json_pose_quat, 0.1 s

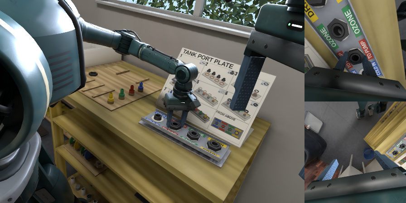R 383 -290 1226, 0 0 -100, 0 100 0, 110. L 483 181 905, 0 0 -100, -100 1 0, 43. Base. Camera 198 -449 1341, 24 85 -46, 97 -20 13
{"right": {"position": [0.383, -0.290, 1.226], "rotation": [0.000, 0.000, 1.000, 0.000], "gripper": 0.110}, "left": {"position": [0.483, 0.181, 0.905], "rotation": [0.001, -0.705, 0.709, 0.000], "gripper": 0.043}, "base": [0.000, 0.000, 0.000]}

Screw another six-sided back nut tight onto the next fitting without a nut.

{"right": {"position": [0.383, -0.291, 1.226]}, "left": {"rotation": [0.003, -0.632, 0.775, 0.000], "gripper": 0.035}}
